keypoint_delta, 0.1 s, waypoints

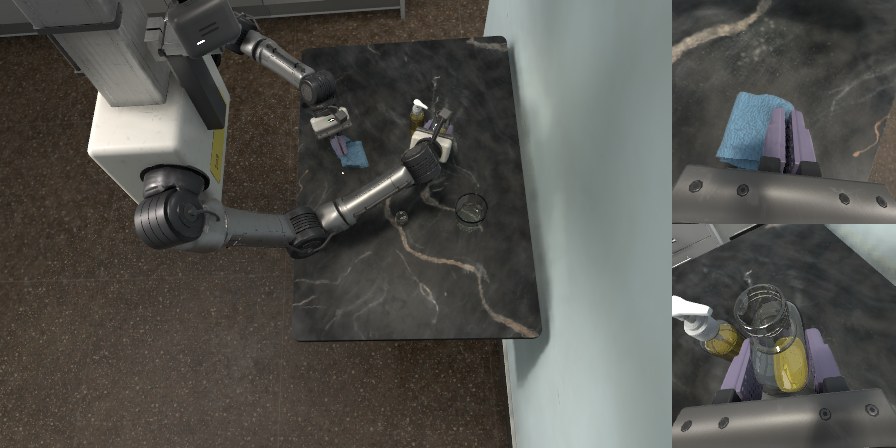R 113 1372 822, 32 50 81, 93 0 -36, 43. L -143 1410 805, 28 64 -71, -93 0 -37, 4. Base. Camera 1464, -10 92 38, 99 11 0

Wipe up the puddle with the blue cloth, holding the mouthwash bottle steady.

R500501501504498498495498502 L497525491502502504494502500 B500500500
